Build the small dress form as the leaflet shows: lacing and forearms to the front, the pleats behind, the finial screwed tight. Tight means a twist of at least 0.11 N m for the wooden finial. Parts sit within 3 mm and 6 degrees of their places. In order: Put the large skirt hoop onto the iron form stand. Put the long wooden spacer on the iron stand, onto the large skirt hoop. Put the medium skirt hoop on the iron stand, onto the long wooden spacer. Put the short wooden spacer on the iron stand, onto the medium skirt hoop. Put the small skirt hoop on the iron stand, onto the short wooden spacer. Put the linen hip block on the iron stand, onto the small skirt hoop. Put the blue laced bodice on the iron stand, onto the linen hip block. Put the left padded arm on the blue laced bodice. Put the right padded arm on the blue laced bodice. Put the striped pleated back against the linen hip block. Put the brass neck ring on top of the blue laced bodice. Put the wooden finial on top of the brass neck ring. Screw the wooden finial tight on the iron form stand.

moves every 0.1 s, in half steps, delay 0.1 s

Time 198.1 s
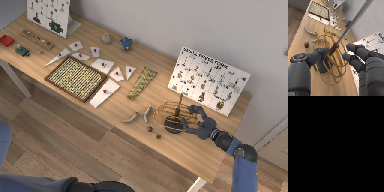C558 R555775390446543572561460569038t500471677i515536678m485528679e577747221

Ri500493500
R498494500t500495500i500499500m500504500
R498480498t500486500i500510500m500513500
R496460498t500479500i500520500m500521500
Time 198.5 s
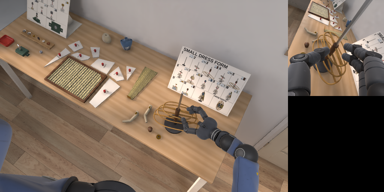C558 R556775390446543572561460569035t500471677i515529678m485528678e578747221

R496436498t500481500i500519500m500519500
R496418499
R498404500
R498396500
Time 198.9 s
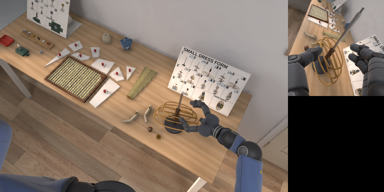C558 R556764390447544572561460569076t500450677i515548679m485548679e580744221

R498398500
R498404500
R498420500
R498436498
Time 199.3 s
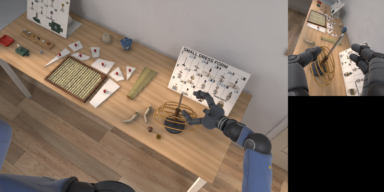C558 R556743390447544572561460569079t500449677i515550678m485550679e586738224

R496464498
R496486498
hold
hold
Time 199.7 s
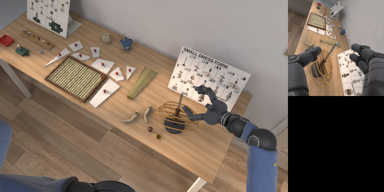C558 R556735390446544572561460569079t500449677i515550678m485550679e589735226

B502501502
B506505510
B512510520
B518516531
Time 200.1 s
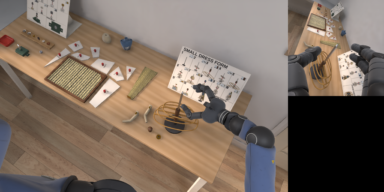C558 R552735393445543571559460570079t500449677i515550678m485550679e588735229

B525522542
B530527552
B535532560
B539536567
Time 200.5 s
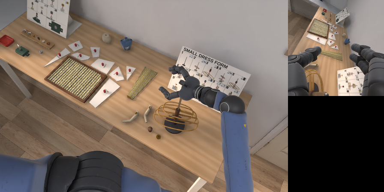C558 R524735422436543564550460577079t500449677i515550678m485550679e582735260

B543540574
B545542579
B547544582
R498496498 B548546584
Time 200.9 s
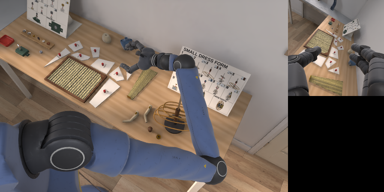C558 R469735460424543548532460586079t500449677i515550678m485550679e562735311

B547545583
B547544582
B545542579
B542540574
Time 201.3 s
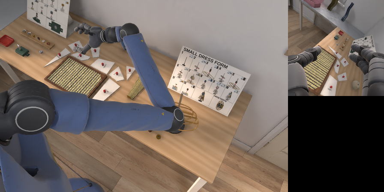C558 R402735487415543529511460591079t500449677i515550678m485550679e527735365

B539536568
B535532560
B530527551
B524522541
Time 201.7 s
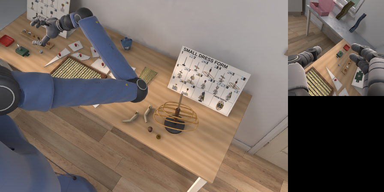C558 R345735496411544513494460592079t500449677i515550678m485550679e489735401

B518516530
B512510520
hold
hold
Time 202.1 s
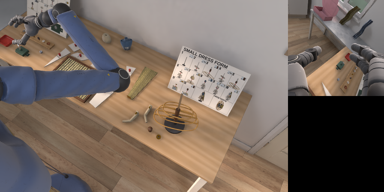C558 R320735497410544505486460591079t500449677i515550678m485550679e467735416

hold
hold
hold
hold
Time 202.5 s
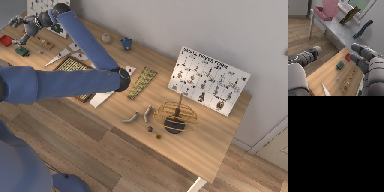C558 R321735497410543505486460591079t500449677i515550678m485550679e467735417

hold
hold
hold
hold
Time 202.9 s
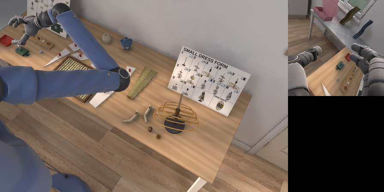C558 R321735497410543506487460591079t500449677i515550678m485550679e467735417

hold
R517508508500504500500
R540520521500510500500
R562534532498516500500
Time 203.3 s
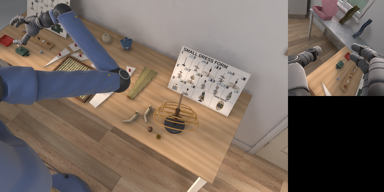C558 R323737499410543507488461591079t500449677i515550678m485550679e467735416

R573542540498518500500
R581548545496520499500
R581548547496520498500
R582548549496520498500
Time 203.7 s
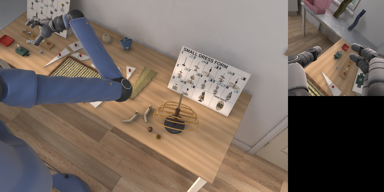C558 R339746508412544518500463593079t500449677i515550678m485550679e470740406

R582546549496520498500
R582548549496522498500
R582548549496522498500e510502471
R582548549497522496500
